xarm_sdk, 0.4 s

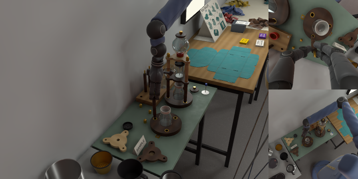R 672 3 142, 6 9 -99, -40 91 6, 6, tips 0 -16 176, 15 10 177, -15 15 178. Base. Camera 163 998 946, 44 -70 -56, -87 -50 -7
arm.set_servo_cartesian([671.6, 2.9, 142.3, 176.5, 5.5, -156.5])
arm.set_gripper_position(33)
arm.move_thumb(0.0, -16.0, 175.6)
arm.move_index(15.2, 9.9, 177.3)
arm.move_middle(-15.2, 14.9, 177.6)
base.move(0.0, 0.0, 0.0)

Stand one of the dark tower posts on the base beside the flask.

arm.set_servo_cartesian([668.0, 5.0, 130.5, 176.1, 5.6, -156.2])
arm.set_gripper_position(0)
arm.move_thumb(0.0, -11.0, 173.5)
arm.move_index(15.2, 7.4, 176.4)
arm.move_middle(-15.2, 10.0, 176.4)
